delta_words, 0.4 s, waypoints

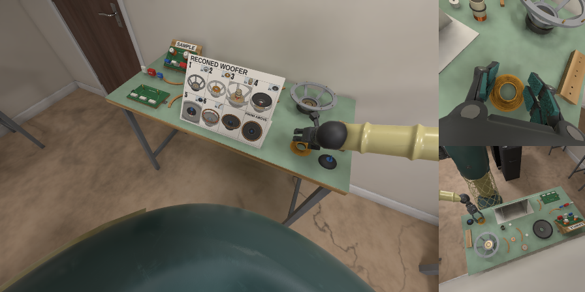R 357 590 494, 11 77 63, 98 0 -18, 60. Base. Camera 655, 0 80 60, 100 0 0

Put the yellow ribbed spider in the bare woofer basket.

R right 4 down 29 near 3 tipaway 0
